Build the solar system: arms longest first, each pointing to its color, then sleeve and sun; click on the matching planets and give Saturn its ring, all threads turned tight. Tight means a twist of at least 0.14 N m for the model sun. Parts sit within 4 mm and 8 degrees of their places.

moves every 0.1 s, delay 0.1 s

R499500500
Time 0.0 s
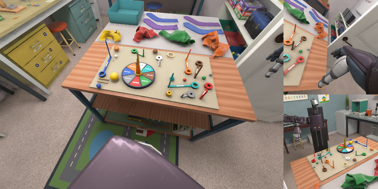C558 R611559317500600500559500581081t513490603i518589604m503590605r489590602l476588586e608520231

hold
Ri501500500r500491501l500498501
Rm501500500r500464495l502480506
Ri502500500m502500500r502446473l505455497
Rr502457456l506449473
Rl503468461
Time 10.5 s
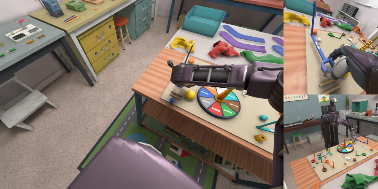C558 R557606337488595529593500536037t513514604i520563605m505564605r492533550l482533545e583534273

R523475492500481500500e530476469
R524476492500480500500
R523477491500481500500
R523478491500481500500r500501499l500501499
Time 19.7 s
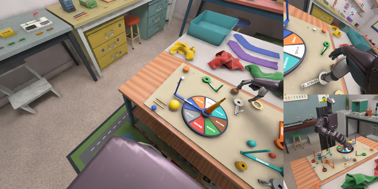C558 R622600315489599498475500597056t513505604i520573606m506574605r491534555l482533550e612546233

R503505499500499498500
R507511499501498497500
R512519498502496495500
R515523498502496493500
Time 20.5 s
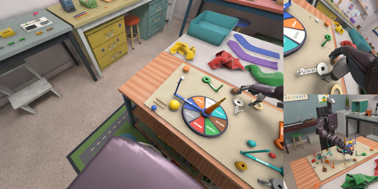C558 R630610314500600500468500595056t513505604i520573606m506574605r491534555l482533550e611553236

hold
hold
R498507500
R497515500
R497520500
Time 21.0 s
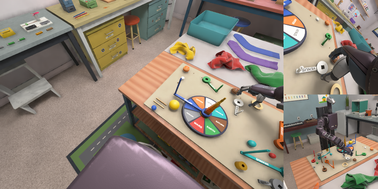C558 R630612314500600500468500595056t513505604i520573606m506574605r491534555l482533550e610555236

R498520500t500506500i500496500m500495500
R498517500
R499512500i500496500m500495500
R499506500t499505500i500495500m500495500
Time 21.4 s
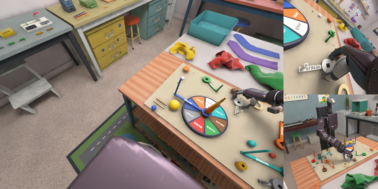C558 R630619314500600500468500595048t513509604i520570606m506570605r491534555l482533550e609559237

R499503500i500495500m500495500
Rt500504500i500495500m500495500
Rt500499500i500495500m500494500
Rt500501500i500499500m500499500
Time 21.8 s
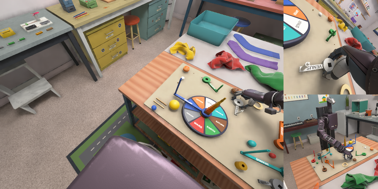C558 R630620314500600500468500595041t513512605i520565606m506565606r491534555l482533550e609559237

Rt501519496i499492498m499491497r500500499l501500499
Rt504538488i498484496m499484494r500500497l501500498
Rt505547479i497477493m499478491
Rt505545480l501500498
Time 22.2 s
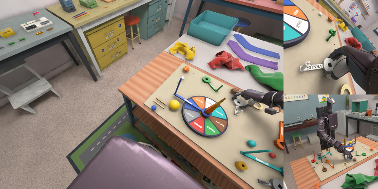C558 R630620314500600500468500595037t513515604i520564605m505564605r491534553l482533548e609559237

Rt505545478i498474492m500476490r500500498l501500498
Rr500500498
Rr500500498l500500498
hold
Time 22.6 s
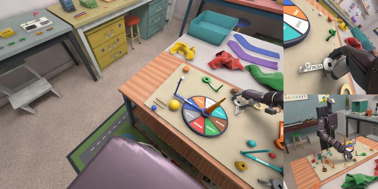C558 R630620314500600500468500595036t511515604i523563605m507564605r492534551l483533546e609559237

R499495499i495476492r500500498l500500498
R499486498500501499500e505487494
R500478491500504499500t509546478r500501498l500501499e509478484
R502475480500509500500
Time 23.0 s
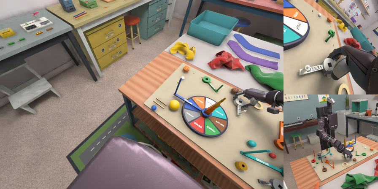C558 R630615313501600500470500595036t510515604i522563605m507564605r492534549l482533544e611555234

R503483471500513500500
R503496466500516500500
R502509470500515501500r500501499l500501499
R501516476500511501500
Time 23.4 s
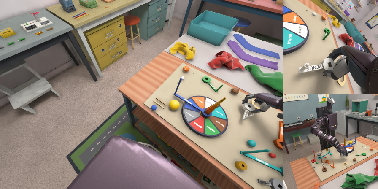C558 R632613301500600500489500599036t512514604i521563605m507564605r492535548l482534544e615549219

R501514486500507501500
R500508494500503500500
hold
hold
